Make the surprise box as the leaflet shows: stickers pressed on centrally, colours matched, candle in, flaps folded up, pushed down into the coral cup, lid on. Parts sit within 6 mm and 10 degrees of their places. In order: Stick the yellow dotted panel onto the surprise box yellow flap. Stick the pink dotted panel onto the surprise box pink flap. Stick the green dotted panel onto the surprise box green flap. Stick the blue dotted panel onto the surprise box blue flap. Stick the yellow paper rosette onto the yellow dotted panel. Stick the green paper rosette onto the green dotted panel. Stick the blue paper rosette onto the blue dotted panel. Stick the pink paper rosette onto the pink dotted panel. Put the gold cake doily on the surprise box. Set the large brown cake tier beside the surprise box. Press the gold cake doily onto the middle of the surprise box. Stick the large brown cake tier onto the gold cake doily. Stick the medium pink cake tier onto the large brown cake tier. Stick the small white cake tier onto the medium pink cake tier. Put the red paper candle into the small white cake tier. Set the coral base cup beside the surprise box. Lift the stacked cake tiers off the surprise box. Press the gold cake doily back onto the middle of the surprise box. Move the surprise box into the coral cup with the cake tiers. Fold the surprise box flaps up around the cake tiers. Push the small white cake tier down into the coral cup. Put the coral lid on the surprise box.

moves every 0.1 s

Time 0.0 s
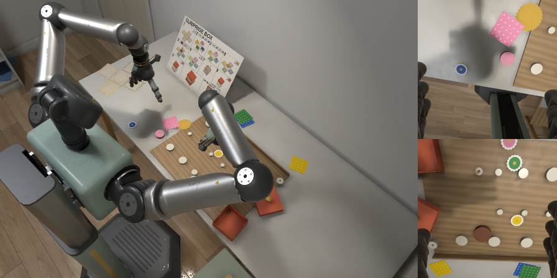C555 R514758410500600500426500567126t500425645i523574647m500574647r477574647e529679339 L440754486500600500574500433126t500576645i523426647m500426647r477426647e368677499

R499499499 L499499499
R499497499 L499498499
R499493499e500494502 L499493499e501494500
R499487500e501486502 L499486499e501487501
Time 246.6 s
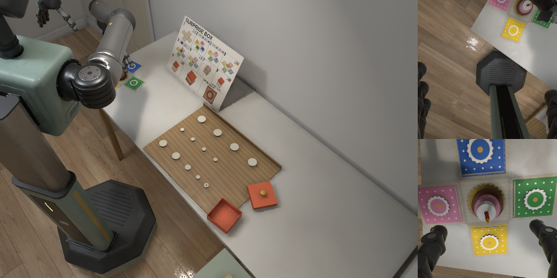C555 R388789568500600500583500445096t500443650i523583643m500557651r477582643e423689509 L346716544500600500595500469126t500576645i523426647m500426647r477426647e275639527

Rt500483496i500491504m500517496
Rt500489497
hold
R505499495t500499498i500497500m500498499r500496500
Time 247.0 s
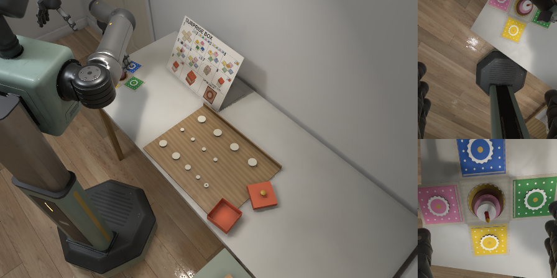C555 R388789568500600500583500445126t500424645i523574646m500573647r477575646e423689509 L346716544500600500595500469126t500576645i523426647m500426647r477426647e275639527

R515500484t500504500i500498501m500499500r500498501
R526500471500502500500t500508502i500496501m500497501r500496501
R537501460500505500500t500500499i500498500m500499500r500498500
R543502453500507500500t500501499m500499500r500498500
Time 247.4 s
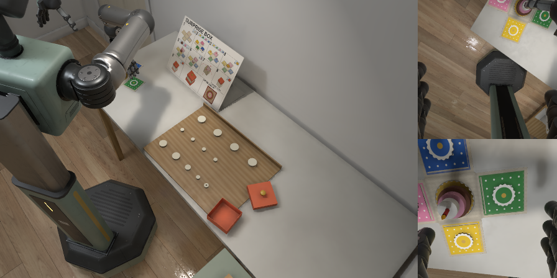C555 R401790555501600501580500440123t500429646i523570647m500570647r477570647e442688506 L346716544500600500595499469126t500576645i523426647m500426647r477426647e275639527

R545502450500510500500t500508502i500496501m500496501r500496501
R545502449500513500500t500499499i500500499m500500499r500499499
R545502448499515500500t500503501i500498500m500498500r500498500
R544502449499515500500t500496498i500502499m500502499r500502499
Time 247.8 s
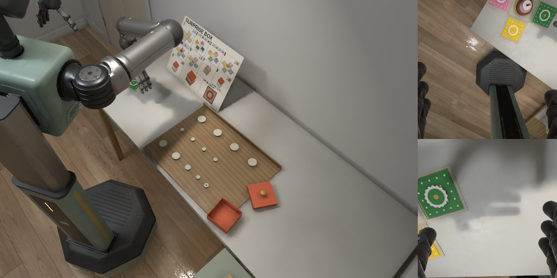C555 R420791532500600501567500425119t500431646i523568647m500569647r477568647e468688492 L346716544500600500595500469126t500576645i523426647m500426647r477426647e275639527

R545503450499515500500t500498499i500501500m500501500r500502500e545500460
R546503449500516499500r500501500e542499456
R545502450500516499500m500499500e540499451
R545503450499516500500
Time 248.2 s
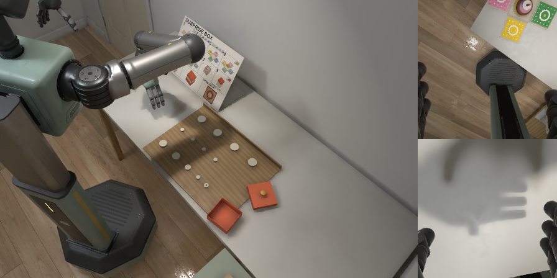C555 R437792513501600501549500413122t500429645i523570647m500570647r477570647e488688472 L346716544500600500595500469126t500576645i523426647m500426647r477426647e275639527

R545503449499516500500
R544502448500515500500
R543501448500515500500
R542501448499516500500
